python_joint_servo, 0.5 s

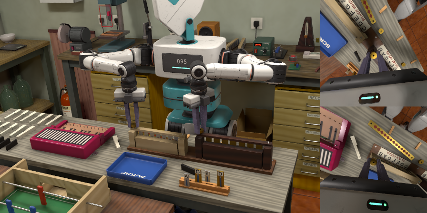R joints 99 36 -90 107 -81 93 53, 424 -132 118, 0 0 -100, -31 95 0, 24. L joints 100 44 -87 109 -80 97 -53, 423 181 138, 0 0 -100, -88 48 0, 24. Torso joints 310. Base. Camera 1779 690 906, -81 -41 -41, -42 91 -8
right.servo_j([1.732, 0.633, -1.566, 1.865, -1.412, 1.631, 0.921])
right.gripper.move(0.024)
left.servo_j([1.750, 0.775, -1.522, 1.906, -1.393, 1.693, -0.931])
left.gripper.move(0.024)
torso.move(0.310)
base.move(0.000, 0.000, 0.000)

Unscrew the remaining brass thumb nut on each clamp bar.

right.servo_j([1.699, 0.633, -1.521, 1.860, -1.429, 1.660, -0.177])
right.gripper.move(0.000)
left.servo_j([1.803, 0.775, -1.585, 1.903, -1.366, 1.657, 0.159])
left.gripper.move(0.000)
